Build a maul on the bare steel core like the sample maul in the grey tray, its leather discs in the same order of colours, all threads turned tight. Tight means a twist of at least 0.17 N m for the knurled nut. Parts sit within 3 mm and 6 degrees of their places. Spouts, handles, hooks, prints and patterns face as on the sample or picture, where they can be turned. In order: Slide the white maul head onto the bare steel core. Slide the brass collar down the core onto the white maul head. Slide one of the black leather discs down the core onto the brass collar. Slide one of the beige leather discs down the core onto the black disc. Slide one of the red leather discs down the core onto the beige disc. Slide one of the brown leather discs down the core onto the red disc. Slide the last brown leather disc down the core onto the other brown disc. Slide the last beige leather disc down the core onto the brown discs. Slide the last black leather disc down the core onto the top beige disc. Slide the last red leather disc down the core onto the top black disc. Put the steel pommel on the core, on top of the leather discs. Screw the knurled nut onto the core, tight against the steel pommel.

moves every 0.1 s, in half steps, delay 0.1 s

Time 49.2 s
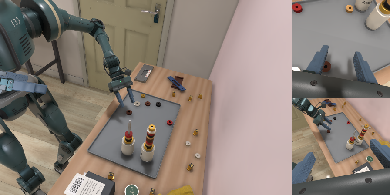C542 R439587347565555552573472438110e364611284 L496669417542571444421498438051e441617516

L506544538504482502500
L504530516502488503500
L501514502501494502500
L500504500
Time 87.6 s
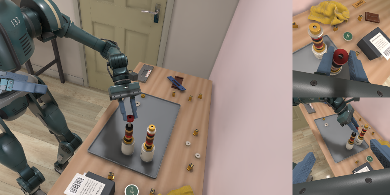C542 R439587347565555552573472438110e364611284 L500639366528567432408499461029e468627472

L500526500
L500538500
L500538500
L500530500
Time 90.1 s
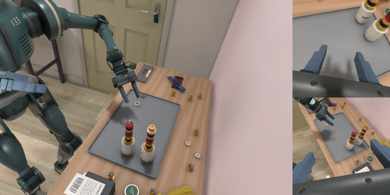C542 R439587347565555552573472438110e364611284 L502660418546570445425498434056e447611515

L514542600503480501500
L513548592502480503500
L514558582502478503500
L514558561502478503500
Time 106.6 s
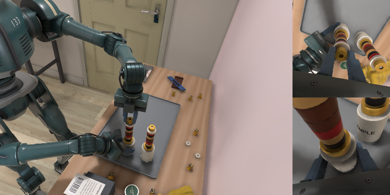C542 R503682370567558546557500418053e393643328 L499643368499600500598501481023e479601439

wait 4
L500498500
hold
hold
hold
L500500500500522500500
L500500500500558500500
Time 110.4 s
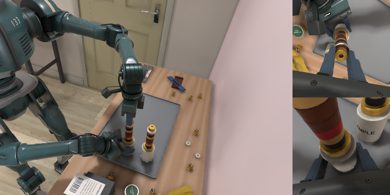C542 R503682370567558546557500418053e393643328 L499643368500600500520500598023e480592441

L500502500500596500500
L500502500498594501500
L500504500498582501500
L500504500500546500500
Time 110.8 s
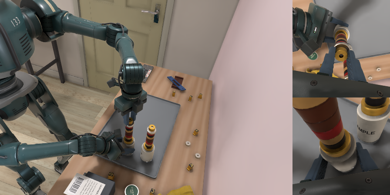C542 R503682370567558546557499418053e393643328 L499643368499600500578500563023e480592441

hold
hold
L500500500500500500500
hold
hold
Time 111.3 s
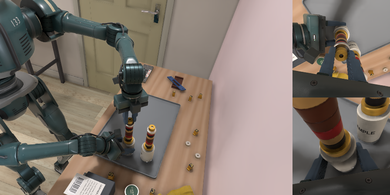C542 R503682370567558546557500418053e393643328 L499643368499600500589500545023e480591441

hold
L500500500500500500510
hold
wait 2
L500500500500498500500
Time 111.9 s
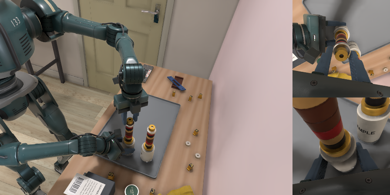C542 R503682370567558546557500418053e393643328 L499643368499600500589500545033e480591441

L500500500500470500500
L500502500500426500500
L500504500500396500500
L500502500500386500500
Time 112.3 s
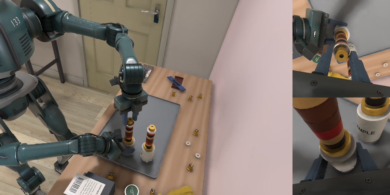C542 R503682370567559546557500418053e393643328 L499644368499600500576500565033e480592441

L501500502500386500500
L501500502500386500500
L500500500500386500500
L499500498500386500500
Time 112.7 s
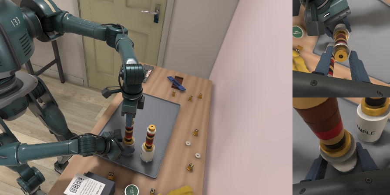C542 R503682370567559546557500418053e393643328 L499644368499600500503500600033e480593441

L500500500500386500500
L500500500500386500500
L500500500500386500500
L500500500500386500500
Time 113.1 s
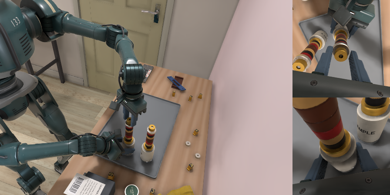C542 R503682370567559546557500418053e393643328 L499644368499600500428499569033e480594441

L500500500500386500500
L500500500500386500500
L498500501500388500500
L498500501500386500500
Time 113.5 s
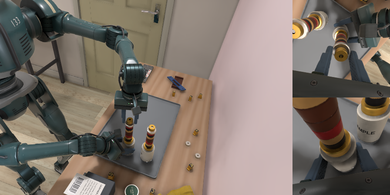C542 R503682370567559546557500418053e393643328 L499644368499600500400499493033e480595441

L500500500500386500500
L502500499500386500500
L500500500500386500500
L500500500501386502500
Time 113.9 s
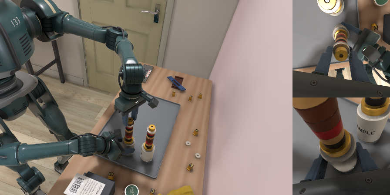C542 R503682370567558546557500418053e393643328 L499644368499600500438499421033e480596441

L500500500501386502500
L500500500502386499500
L500500500502386499500
L500500500500386500500
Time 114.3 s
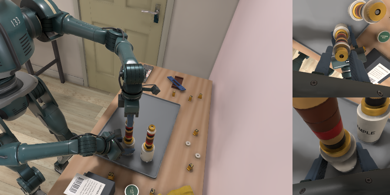C542 R503682370567559546557500418053e393643328 L499644368499600500516500401033e480597441

L500500500500388500500
L500500500500386500500
L499500498500386500500
L500500500500386500500e496516498
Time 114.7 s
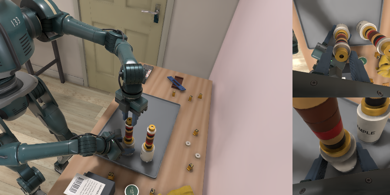C542 R503682370567558546557500418053e393643328 L499644368499600500584501445033e479599440

L500500500500416500500
L500500500500460500500
hold
hold
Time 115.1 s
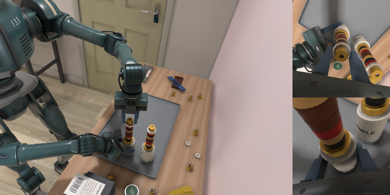C542 R503682370567559546557500418053e393643328 L499644368499600500600501502033e479601440

L500500500500546500483
L500500500500592500500
L500500500500612500500
L498500501500614500500
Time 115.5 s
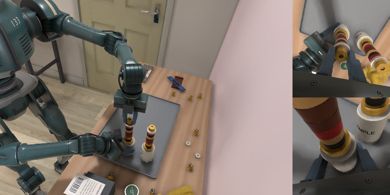C542 R503682370567558546557499418053e393643328 L499644368499600500595500470024e479600440

L500500500500614500500
L500500500500614500492
L500500500500614500500
L498500501500614500500
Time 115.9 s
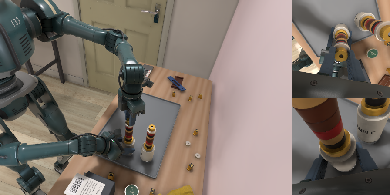C542 R503682370567558546557499418053e393643328 L499644368499600500542500409024e479598440

L498500501500614500500
L500500500500614500500
L500500500500614500500
L500500500500614500500
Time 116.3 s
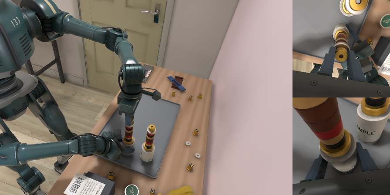C542 R503682370567558546557499418053e393643328 L499644368500600500471500404024e480596441

L500500500500614500500
L500500500500612500500
L500500500500612500500
L498500501500614500500
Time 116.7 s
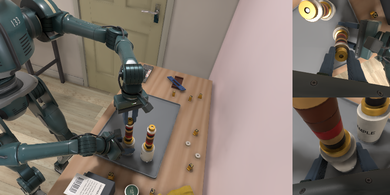C542 R503682370567558546557499418053e393643328 L499644368500600500410500457024e480595441

L498500501500616500500
L500500500500614500500
L500500500501614502500
L500500500501612502500
